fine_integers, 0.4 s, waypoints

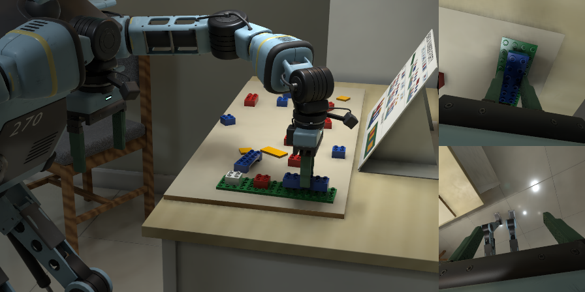R 393 -180 972, 0 0 -100, 0 -100 0, 110. L 656 190 830, 0 1 -100, 18 -98 -1, 30. Base. Camera 1089 -1126 1436, -41 84 -36, 90 44 0
39298,-17986,97200,-31413,0,2,11000,65594,18972,83014,-31191,-2752,-14,3032,0,0,0

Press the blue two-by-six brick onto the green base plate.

39286,-18003,97205,-31411,1,0,11000,65491,18944,82406,-31298,-2729,71,0,-5,8,0
